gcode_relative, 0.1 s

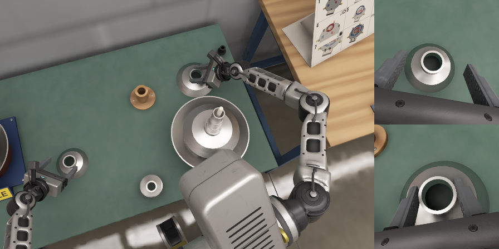R 623 -243 766, 54 49 -68, 68 -74 0, 50. L 518 341 818, 47 -54 -70, -75 -66 1, 85. Base. Camera 167 120 1937, 24 -19 -95, -48 -87 5

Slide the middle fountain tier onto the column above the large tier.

T1 G91 G1 X0.0 Y0.0 Z0.0 A0.0 B0.0 C0.0 S40.4
